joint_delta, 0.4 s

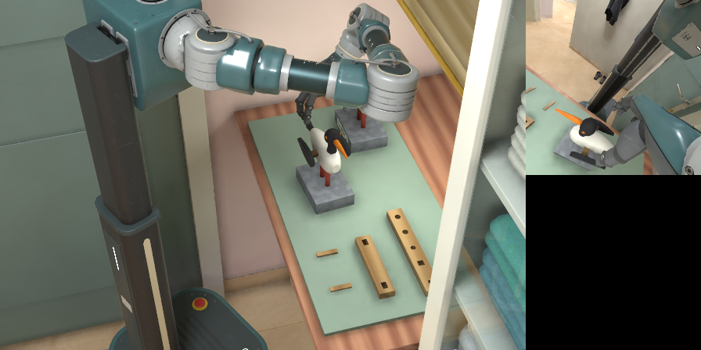R joints 84 56 -98 110 -63 93 75, 352 -184 1065, -4 -8 -100, -93 35 1, 85, tips 15 -3 125, 24 97 126, 6 97 126, -10 40 66, -22 39 59. Torso joints 849. Base. Camera -656 -1238 2290, 44 56 -70, 77 -64 -3

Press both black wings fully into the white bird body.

R438480478465445449466511t501490498i500508498m500509499r500500500l500500500 B500500500
